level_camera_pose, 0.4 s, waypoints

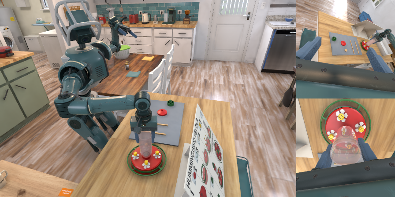R -38 575 575, 0 100 0, -100 0 2, 57. L -142 279 1336, 66 38 -65, -55 -34 -76, 110. Base. Camera 718, -2 53 85, 100 4 0
R491644394500600500400500502057 L465570584566538435445466424110 B500500500

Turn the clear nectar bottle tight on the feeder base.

R491644394499600499406499534048
